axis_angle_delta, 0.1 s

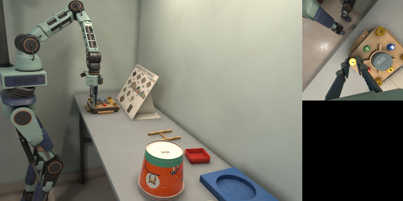R 333 -222 63, -1 0 -100, 71 70 0, 24. Base. Camera -204 -1501 543, 58 76 -31, 81 -59 7

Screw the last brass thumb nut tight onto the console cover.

position: -0.1 -0.1 0.0; gripper: 3.6
base: 0.0 0.0 0.0
